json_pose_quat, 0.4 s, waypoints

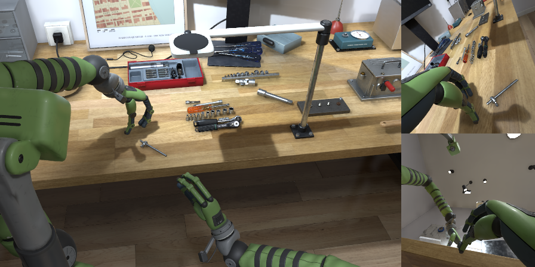R 423 131 790, 16 96 22, -10 -21 97, 26, tips 15 21 147, 23 62 144, 6 61 143. L 484 364 839, -8 2 -100, -98 16 8, 41, tips 15 -14 146, 23 -69 144, 6 -69 144. Camera -140 -351 1628, 60 45 -66, 60 -80 0
{"right": {"position": [0.423, 0.131, 0.790], "rotation": [0.090, 0.029, 0.623, 0.777], "gripper": 0.026, "thumb": [0.015, 0.021, 0.147], "index": [0.023, 0.062, 0.144], "middle": [0.006, 0.061, 0.143]}, "left": {"position": [0.484, 0.364, 0.839], "rotation": [0.021, 0.647, -0.762, -0.033], "gripper": 0.041, "thumb": [0.015, -0.014, 0.146], "index": [0.023, -0.069, 0.144], "middle": [0.006, -0.069, 0.144]}}

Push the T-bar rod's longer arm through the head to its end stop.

{"right": {"rotation": [0.085, 0.030, 0.628, 0.773], "thumb": [0.015, 0.020, 0.147], "index": [0.023, 0.061, 0.144], "middle": [0.006, 0.062, 0.144]}, "left": {"position": [0.481, 0.346, 0.839], "rotation": [0.013, 0.769, -0.638, -0.028], "gripper": 0.092, "thumb": [0.015, 0.013, 0.144], "index": [0.023, -0.096, 0.144], "middle": [0.006, -0.096, 0.144]}}
